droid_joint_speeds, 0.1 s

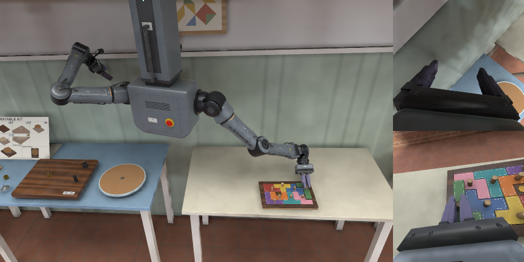R joints 4 40 10 46 5 -98 -57, 182 -741 52, -73 -28 -62, -36 93 0, 13. L joints 77 137 -41 125 -72 44 -121, 241 522 600, 61 -19 -77, -60 -75 -29, 94. Torso joints 771. Base. Camera -1246 -687 1333, 77 33 -55, 35 -93 -6

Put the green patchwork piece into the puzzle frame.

[0.09, -0.01, -0.06, -0.13, -0.01, 0.07, 0.02, 1.00, 0.00, 0.00, 0.00, 0.00, 0.00, 0.00, 0.00, 0.00, 0.000, 0.000, 0.000, 0.00]
